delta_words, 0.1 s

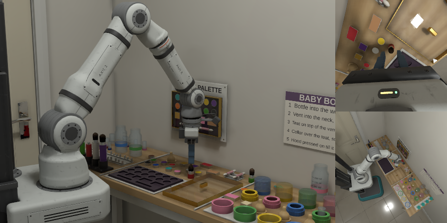R 84 539 1713, 0 100 0, -7 0 -100, 33. Base. Camera 613, 0 21 98, 100 0 0

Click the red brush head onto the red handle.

R down 9
